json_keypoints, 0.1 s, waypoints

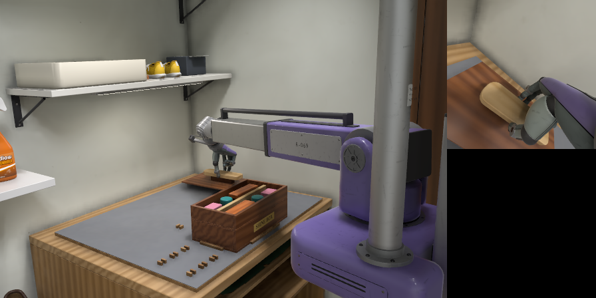R 859 -247 78, 0 0 -100, 26 -97 0, 44, tips 15 16 122, 24 76 123, 6 76 123, -9 27 78, -16 29 61. Base. Camera -354 779 535, 74 -63 -22, -65 -76 -3
{"arm": {"points": [858.8, -247.2, 198.3, 850.6, -216.3, 78.3, 867.4, -278.3, 78.3], "thumb": [15.3, 16.5, 121.9], "index": [24.2, 75.7, 123.0], "middle": [6.4, 75.8, 123.1], "ring": [-8.9, 26.5, 77.9], "little": [-15.7, 29.4, 60.8]}, "base": [0.0, 0.0, 0.000]}

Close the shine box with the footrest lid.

{"arm": {"points": [845.0, -231.4, 237.5, 835.3, -208.7, 117.5, 854.9, -254.2, 117.5], "thumb": [17.5, 46.2, 113.6], "index": [22.6, 60.0, 120.8], "middle": [6.2, 59.1, 118.7], "ring": [-8.9, 26.6, 78.1], "little": [-15.6, 29.4, 60.7]}, "base": [0.7, 0.4, 0.000]}
